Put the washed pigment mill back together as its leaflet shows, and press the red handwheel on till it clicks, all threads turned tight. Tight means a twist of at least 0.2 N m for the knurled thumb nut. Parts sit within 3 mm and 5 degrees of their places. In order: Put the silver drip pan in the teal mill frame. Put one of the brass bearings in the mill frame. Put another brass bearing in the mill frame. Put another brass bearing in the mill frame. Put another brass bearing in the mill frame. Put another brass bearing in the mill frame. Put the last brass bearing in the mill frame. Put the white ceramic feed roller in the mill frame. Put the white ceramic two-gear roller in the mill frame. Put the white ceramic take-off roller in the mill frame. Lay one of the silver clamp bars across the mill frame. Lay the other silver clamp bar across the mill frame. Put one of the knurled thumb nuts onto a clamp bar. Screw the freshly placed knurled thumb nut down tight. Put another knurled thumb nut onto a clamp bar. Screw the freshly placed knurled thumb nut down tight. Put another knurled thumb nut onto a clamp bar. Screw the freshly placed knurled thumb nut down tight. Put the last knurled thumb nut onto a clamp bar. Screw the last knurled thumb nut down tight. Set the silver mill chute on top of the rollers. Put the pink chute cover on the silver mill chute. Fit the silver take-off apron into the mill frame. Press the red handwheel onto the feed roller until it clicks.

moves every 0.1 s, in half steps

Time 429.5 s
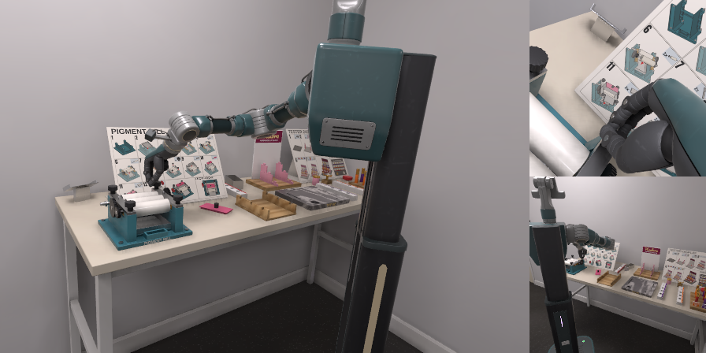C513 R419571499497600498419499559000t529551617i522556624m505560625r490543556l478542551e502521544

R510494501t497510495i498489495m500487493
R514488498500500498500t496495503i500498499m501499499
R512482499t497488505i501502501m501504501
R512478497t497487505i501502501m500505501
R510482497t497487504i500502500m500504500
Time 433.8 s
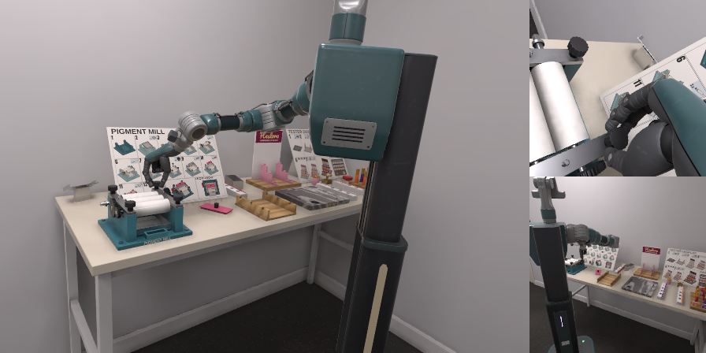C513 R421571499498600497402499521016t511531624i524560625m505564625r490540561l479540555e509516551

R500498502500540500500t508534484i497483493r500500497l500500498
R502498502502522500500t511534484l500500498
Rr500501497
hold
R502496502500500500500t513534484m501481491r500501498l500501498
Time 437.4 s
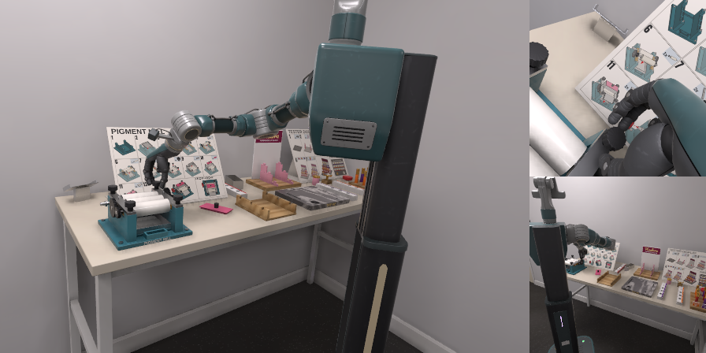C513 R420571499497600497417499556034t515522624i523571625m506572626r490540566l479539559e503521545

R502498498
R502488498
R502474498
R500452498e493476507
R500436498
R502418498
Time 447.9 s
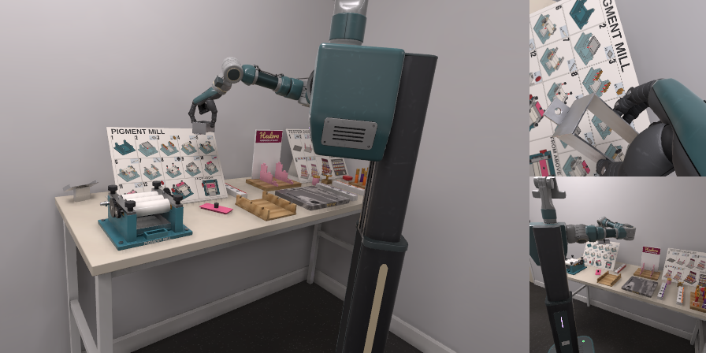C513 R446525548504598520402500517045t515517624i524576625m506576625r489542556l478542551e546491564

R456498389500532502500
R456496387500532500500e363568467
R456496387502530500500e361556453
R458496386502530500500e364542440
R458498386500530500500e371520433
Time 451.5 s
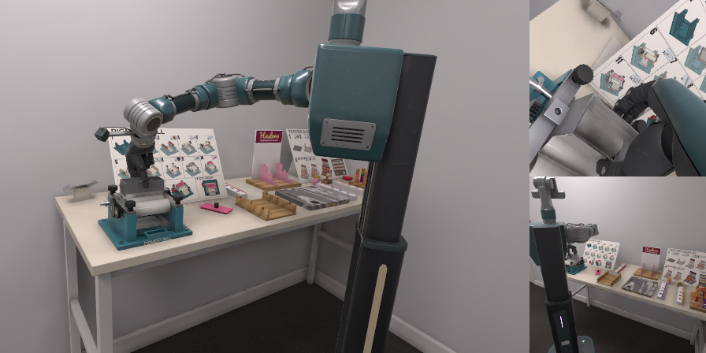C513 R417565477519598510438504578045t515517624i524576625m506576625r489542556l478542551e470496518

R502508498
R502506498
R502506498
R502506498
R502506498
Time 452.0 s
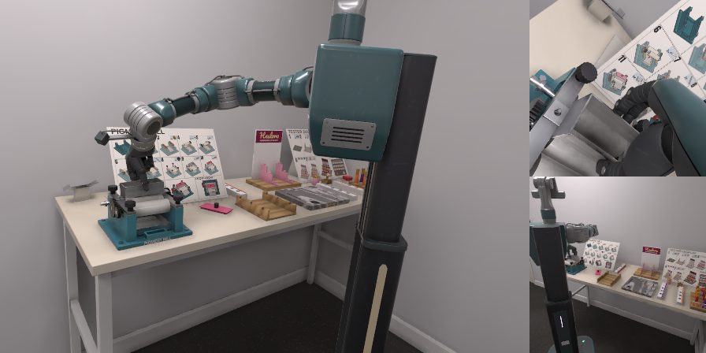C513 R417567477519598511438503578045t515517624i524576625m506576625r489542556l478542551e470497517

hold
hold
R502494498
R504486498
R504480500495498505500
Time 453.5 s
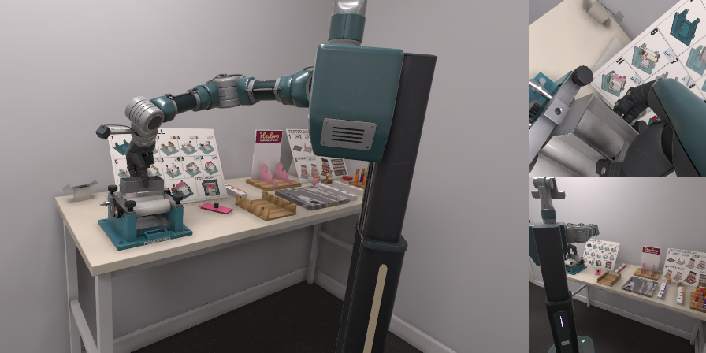C513 R417564477518598508437505578045t515516624i524576625m506576625r489542556l478542551e471496519

R502508498
R504508500
R502508500
R502508498
R502510498502500500500
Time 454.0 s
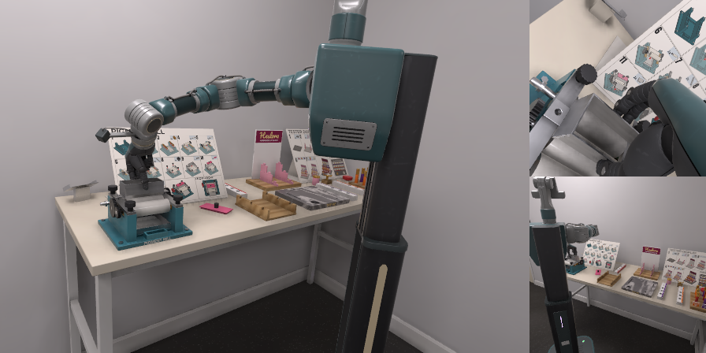C513 R417566477518598508437505577045t515516624i524576625m506576625r489542556l478542551e471497518

R502512498
hold
Rt502521496i499491499m500490497r500501500
R504510500
hold
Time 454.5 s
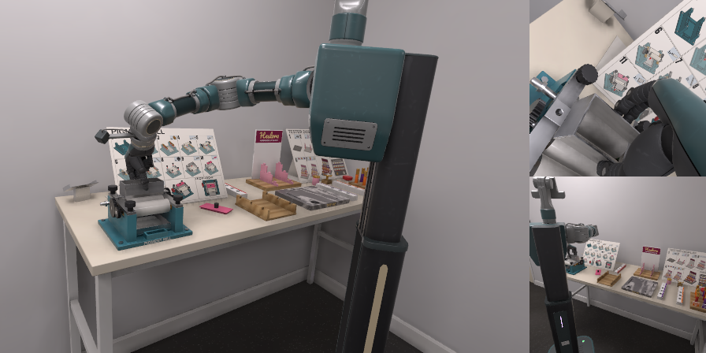C513 R417566477518598509437504578045t514516624i523575625m506575625r490543556l478542551e471498518

hold
R504502500
R504496500
R504492500
R504490500500502502500
R502490498
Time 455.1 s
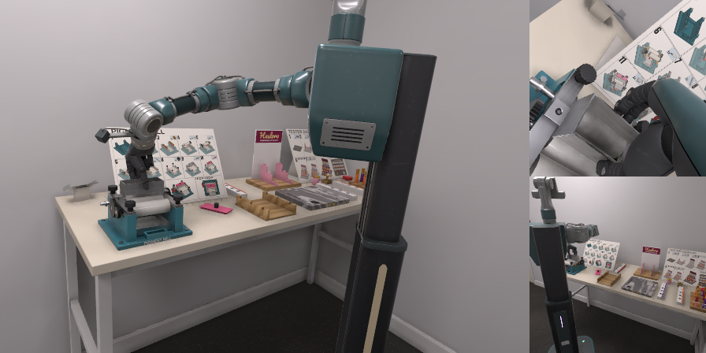C513 R417566477518598509437505578045t515516624i523576625m506576625r490543556l478542551e471497519

hold
R502496498
hold
hold
R502494498498498500500e500492502
R502492500
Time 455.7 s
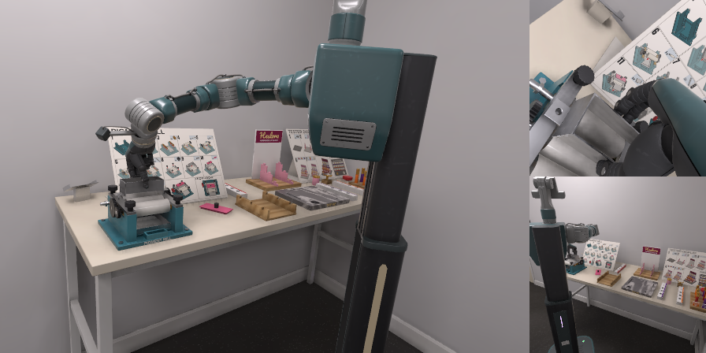C513 R417565477518598509437505578045t515516624i523576625m506576625r490543556l478542551e471496519

R502498500500498500500
R504506500
R502508498
R502508498
R501508496
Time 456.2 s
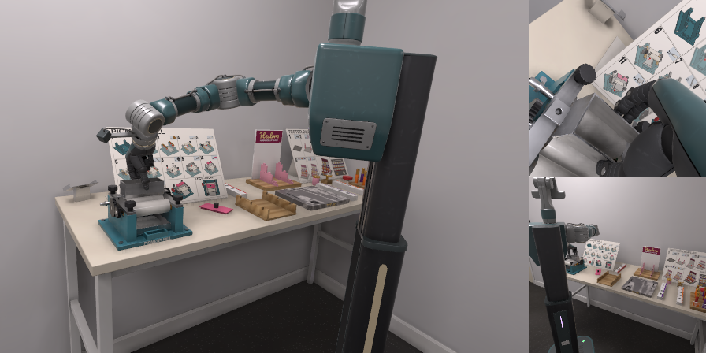C513 R417566478518598509436505577045t515516624i523576625m506576625r490543556l478542551e471497519

R504506498
R504504498
R504504498
R502504498
hold
hold
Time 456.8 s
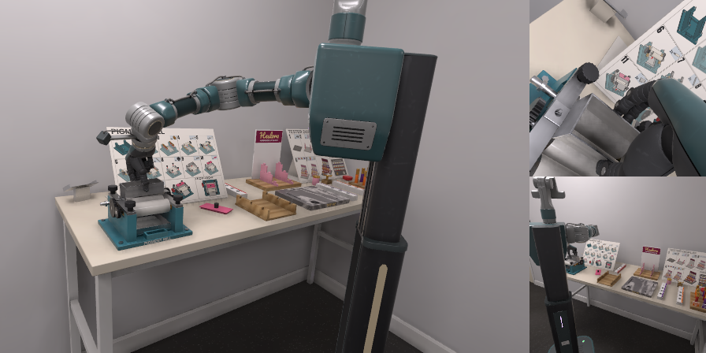C513 R417567477518598509436505577045t515516624i523576625m506576624r490543556l478542551e471497519

R504494500
R504484500
R504478500495500505500
R504480500491502507500
R504486501495502507500
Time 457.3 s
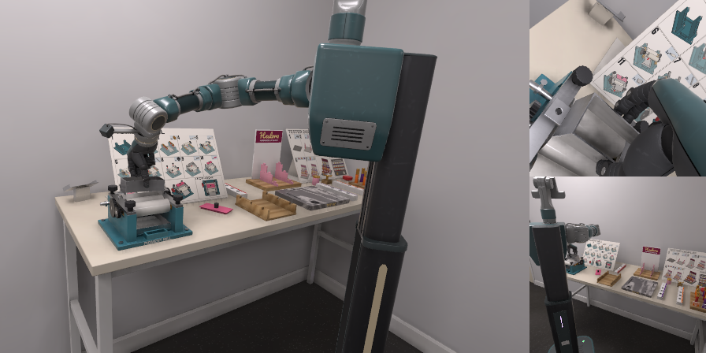C513 R417564478515599505437506577045t515516624i523576625m506576625r490543556l478542551e472496521

hold
R501498496500500500500
hold
hold
R500500496504498498500
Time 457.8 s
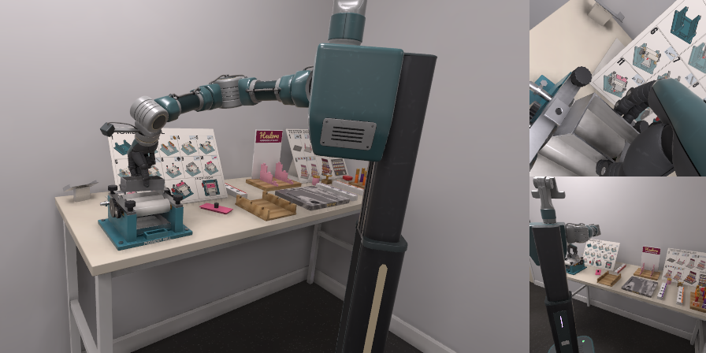C513 R417564478515599505437506577045t515516624i523576625m506576625r490543556l478542551e473496522

R499502492507498495500
R499504492507500495500
R501506494504500498500
R502508498
R502508500
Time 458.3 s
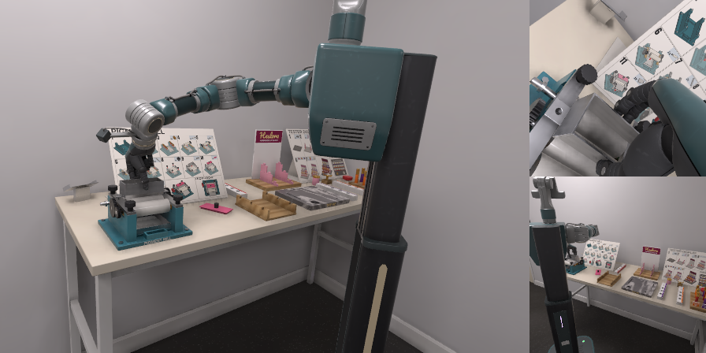C513 R417566477517598509436505577045t515516624i523576625m506576625r490543556l478542551e471497519

R502506498
R502508498
R501510496
R502510498
R502510498
R502510498m500491498
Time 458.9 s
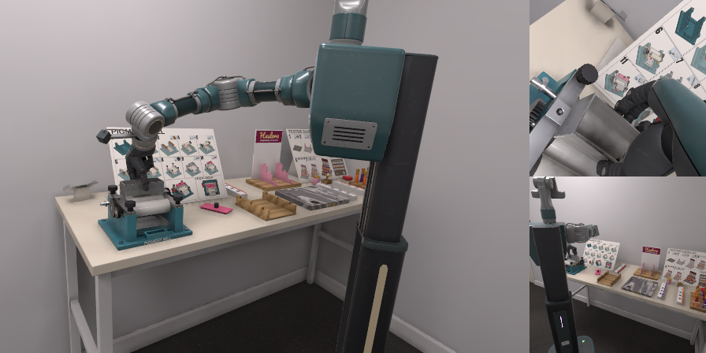C513 R417567477517598509437504577045t514516624i523576625m506576624r490543556l478542551e471498519

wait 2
R504502498
R504494498e500492502
R504490498498498500500e500488504
R504488498496498502500
R504490498
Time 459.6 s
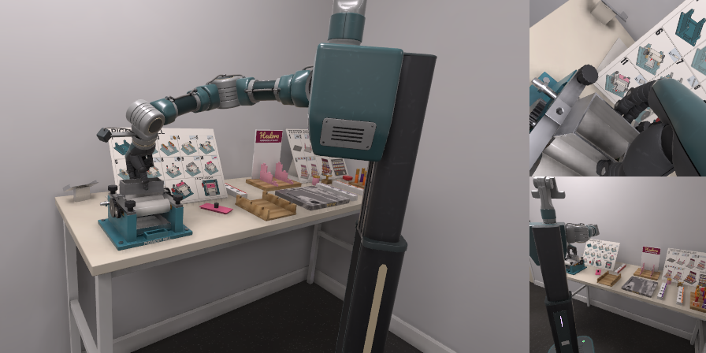C513 R417566477517598508436505576045t515516624i523576625m506576625r490543556l478542551e471496519

hold
R502496498
hold
hold
R504494500499500504500
R504494503497502506500
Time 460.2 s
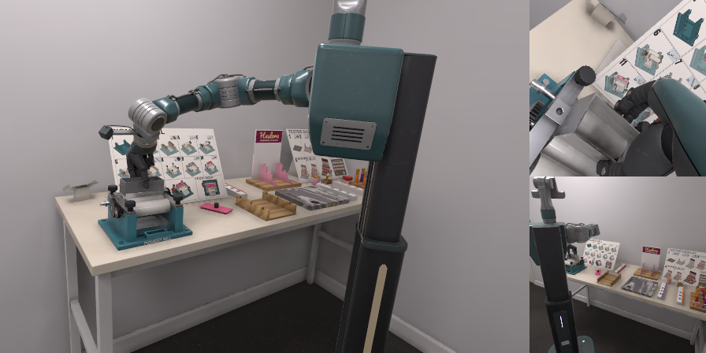C513 R417565477515599506436505576045t515516624i523576625m506576625r490543556l478542551e472496520

R504496503497502506500
R502502502497500504500
R501504496499500504500
R501504496
R502500498
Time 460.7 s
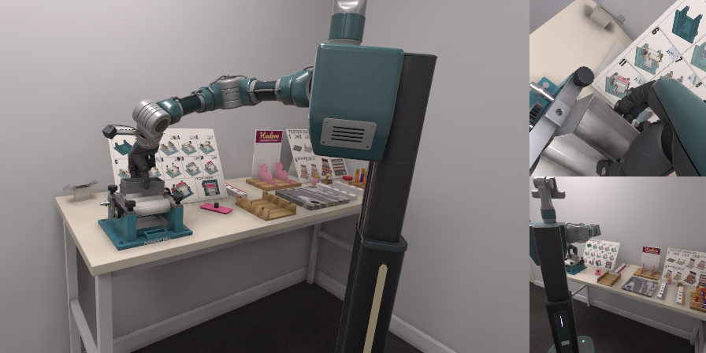C513 R417566477511599505436504577045t515516624i523576625m506576625r490543556l478542551e473497522

R502498502
R504498501
R506500497
hold
R503500494
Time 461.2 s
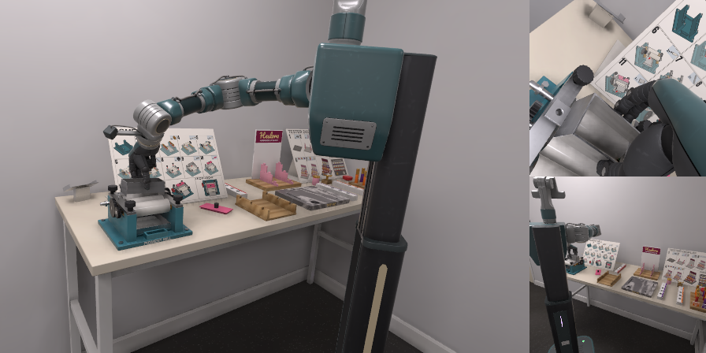C513 R417566478511599505436504577045t514516624i523576625m507576625r490543556l478542551e473497523

R501500496
R500500498
hold
R502500498
hold
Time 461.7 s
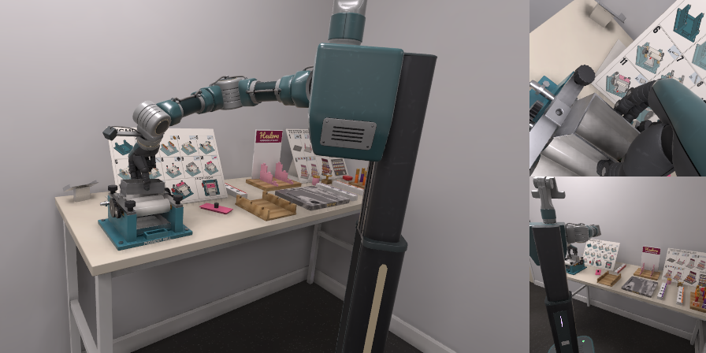C513 R417566478511599505436504577045t514516624i523576625m506576625r490543556l478542551e473497522

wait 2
R502498498
R500500498500502498500t503521496i499490498
R500502498501502496500
R500502496
R501502496504500498500
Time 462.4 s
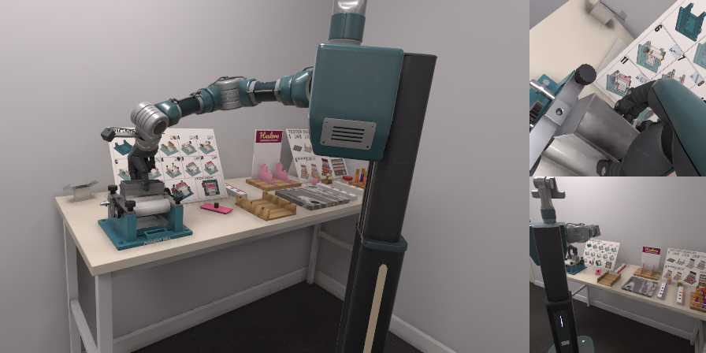C513 R417567478513599505437505577045t515516624i523576625m506576625r490543556l478542551e472498521

R501502496503500496500
R501502496503500496500
R500502496503500496500
hold
hold
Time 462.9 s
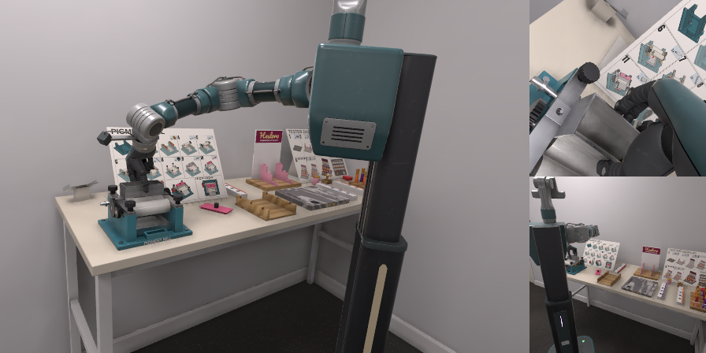C513 R417568477517598508437505577045t515516624i523576625m506576625r490543556l478542551e471498519

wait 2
R502500498t502511499i500495499m500495499
Rt499500500i500499500m500499500
Rt500499500i500501500m500501500
Rt500499500i500502500m500502500
Rt500499500i500503500m500503500
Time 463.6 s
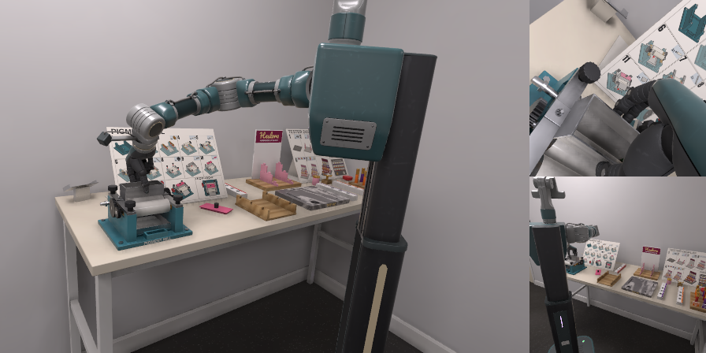C513 R417568477517598508437505577048t514514624i523577625m507577625r490543556l478542551e471498519

Rt500498500i500503500m500503500
R502498498t500495500i500506500m500506500r500499502l500499503
Rr500498506
Rr500499505l501498506
Rt501499500l500499504
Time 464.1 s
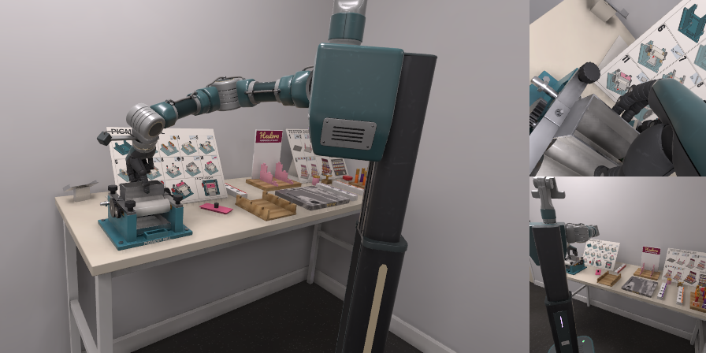C513 R417568477517598508437505577060t514509624i524584625m507584625r490541561l478540555e471498519

Rr500500502l500500503
Rr500500502l500500502
Rr500500502
Rr500500502
Rl501500501
R502492498
R502482498r500499501l501500501
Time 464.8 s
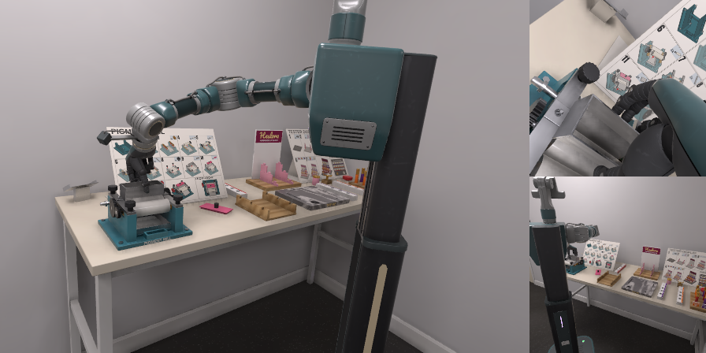C513 R417567477517598508437505577060t515509624i524584625m507584625r490541565l479540559e471498519

R504468500
R506454501r500499501
R514448512500504502500t500506500i500494500m500495500e508472519
R528454527498508502500t500512500i500489500m500489500e518474534
R546466545499514504500t500512500i500488500m500488500e533480554
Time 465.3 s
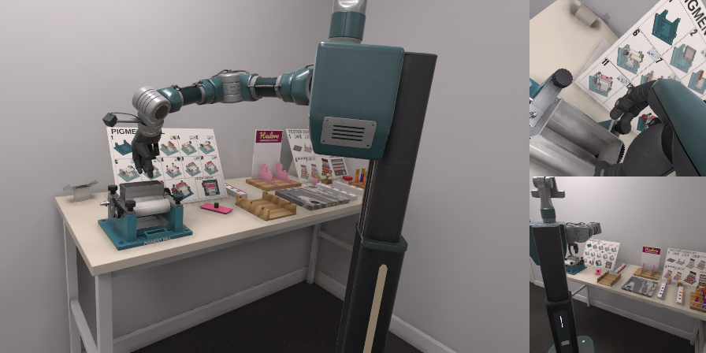C513 R419557480516599507439504579050t515514624i524579625m507580625r490540566l479540559e473492524

R564480563499520506500t500510500i500493500m500490500e544492565
R574488575499524506500t500504500i500498500m500499500e558496575
R581494583497524506500t500499500i500498500m500499500e570500580
R583498584497526508500t500499500i500499500e578504577
R585500584499526508500t500506499i500496499m499495499r500500499l500500499e584500572
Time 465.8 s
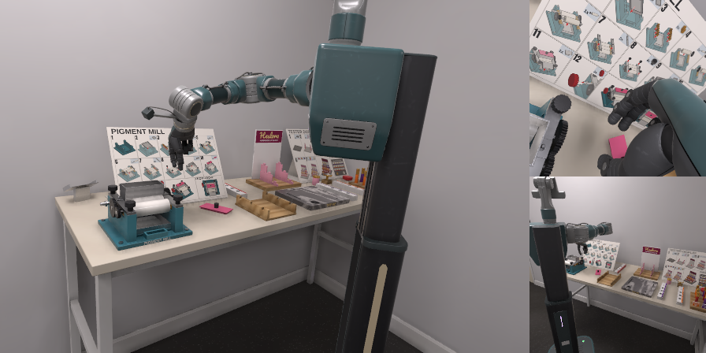C513 R438555500510600502456503590035t515521624i524571625m507572625r490540566l479540559e490491543

R585500582499526508500t500502500i500498500m500498500r500500501l500499500
R585498582499526508500t500504500i500498500m500499500r501500500
R583502580501524506500t500510498i500495499m500496499r500500498l500500499
R576508577501522506500t500502500i500499500m500499500r500501500l501500500
R564526563501520506500t500497501i500501501m500501501r500500501l500500501
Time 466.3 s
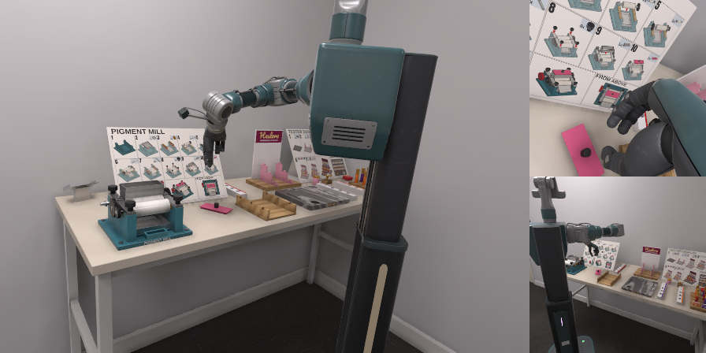C513 R460556523502600499478501598022t515529623i524567625m506567624r490540565l479539559e515492558

R550544546500516504500i500503501
R531566526502508502500
R516586512502504502500t500499500e502520500
R506596501e485526494
R502592500e481526492
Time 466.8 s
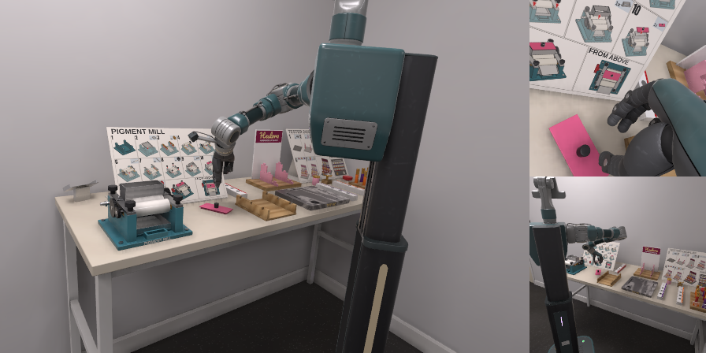C513 R466576528500600500484500599030t515524625i524569625m506569626r490540566l478539560e520497560

R504578498
R504560498
R504536498
R502514498
hold
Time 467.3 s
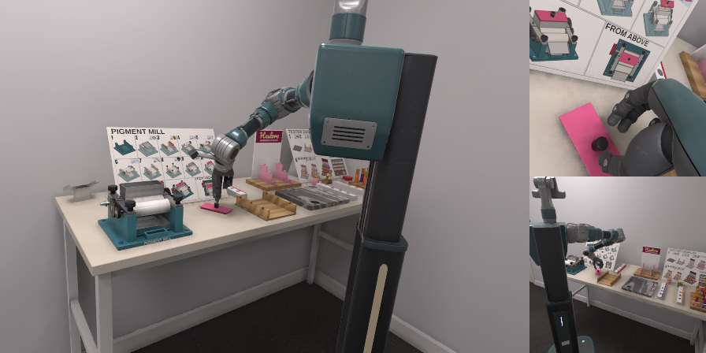C513 R466587528500600500484500599030t515524625i524569625m506569626r490540566l478539560e517502558

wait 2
R502506498500502500500
R500514498498504500500
R502520498498504500500
R502520498500502500500
R502520498
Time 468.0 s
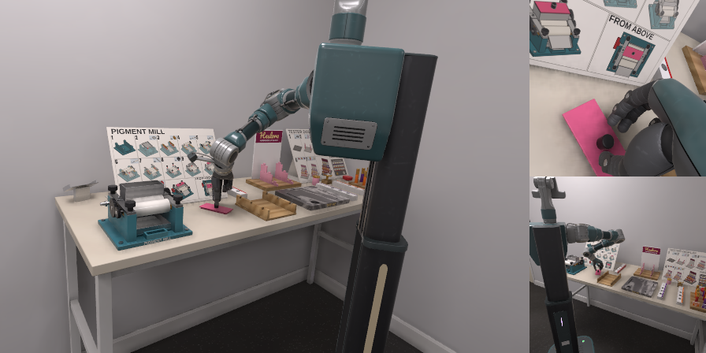C513 R466591528500600499487501599030t515524625i524569625m506569626r490540566l478539560e516503557

R502520498
R502516498
R502510498
hold
hold
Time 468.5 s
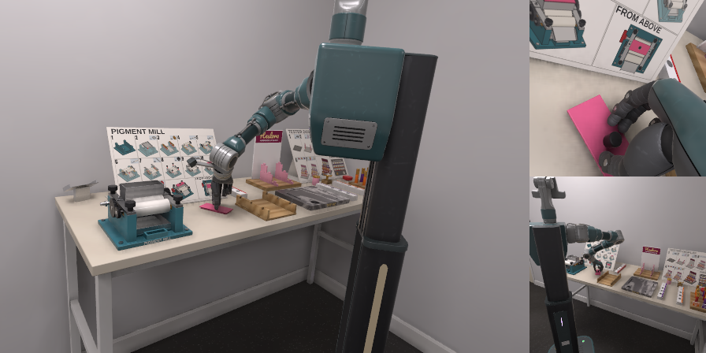C513 R466595528500600500487500599029t515525625i524569625m506569626r490540566l478539560e515505557

Rt500503500i500497500m500497500
Rt500505500i500495500m500494500
Rt500506500i500495500
Rt500506500i500494500m500494500
Rt500505500i500495500m500494500
Rt500505500i500494500m500494500
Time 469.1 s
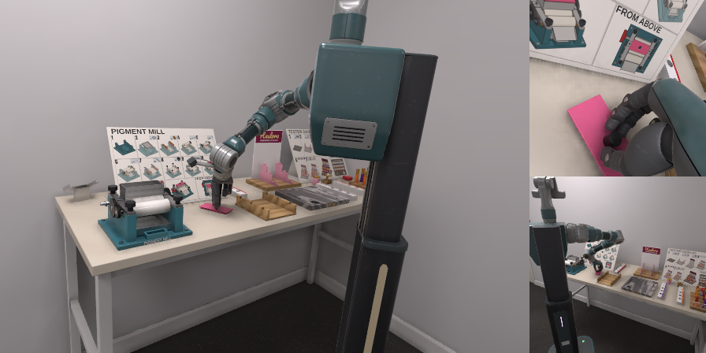C513 R466595528500600499487501599016t515530625i524562626m506561626r490540566l478539560e515505557

Rt500506500i500494500m500494500
Rt500506500i500494500m500499500
Rt500505498i500498499m500497498
Rt501513496i499495498m499494497r500500498l501501498
Rt502520492i498492496m499490495r500500497
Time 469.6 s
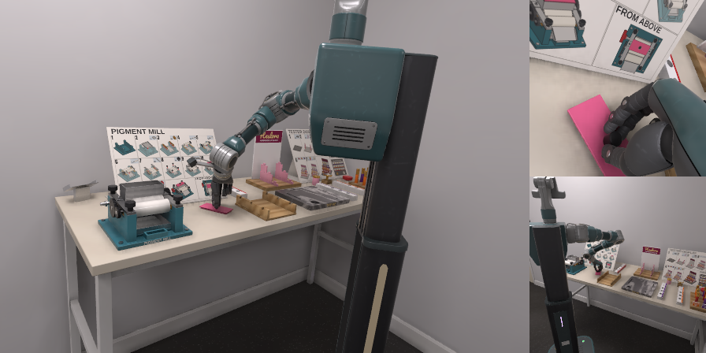C513 R466595528500600499487501599009t515533625i524558626m506558626r490540565l479539559e515505557

Rt502521492i498490496m499489495l501500497
Rt502521492i498490496r500500497l500500497
Rt502520493m500489495r500500497
Rl500500498
Rr500500497l501501498
hold
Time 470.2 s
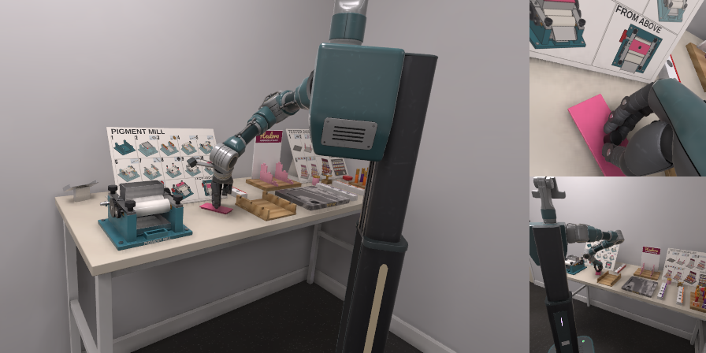C513 R466595528500600500487500599008t515535624i524557625m507558625r491540560l479540554e515505557

R502498498r500500497l500501498
R502484498
R502464498i497490496r499501498l500500498
R500440498e516470512
R500422500e520464514
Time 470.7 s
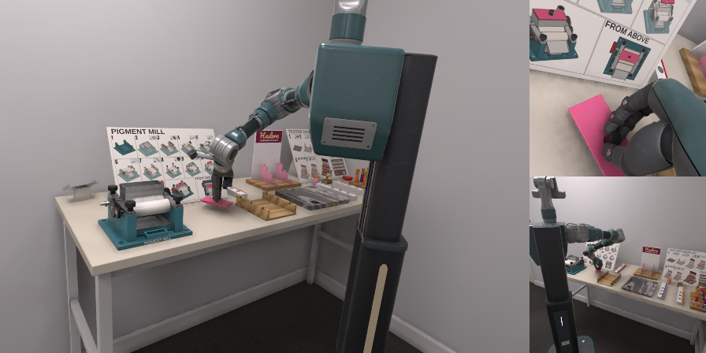C513 R466586528500600499487501599008t515534624i524557625m507558625r490541557l479541552e516502558

R500410498r500501499l500501499e526464515
R502404498e528468513
R500400498e526466511
R498402496r500502499e521468509
R491414489500494500500
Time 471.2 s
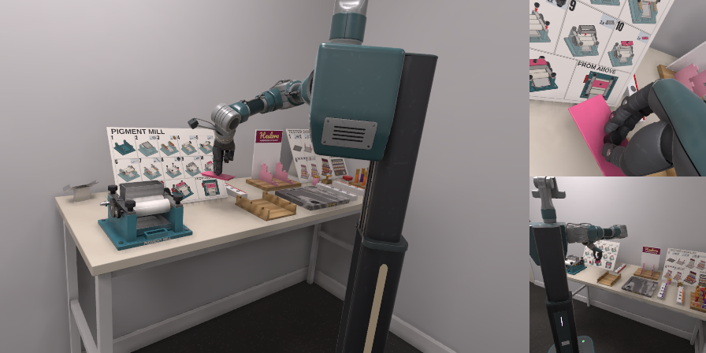C513 R465564528500600500486500599008t515534624i524557625m507558625r490542556l478542551e522493561

R483432478500488500500
R471454465500480500500
R458470453500474500500
R448486442500468500500
R444496436500464500500
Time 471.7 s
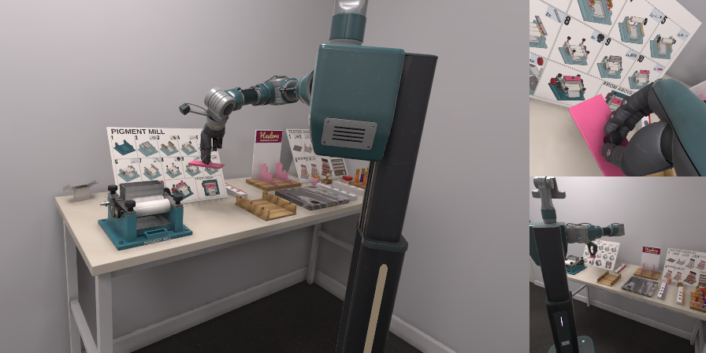C513 R455553517500600499465501593008t515534624i524557625m507558625r490543556l478542551e515491559

R443500434500462500500e444496475
R446498436500462500500
R446498436500462502500
R443500434500462502500
R443500434500462500500
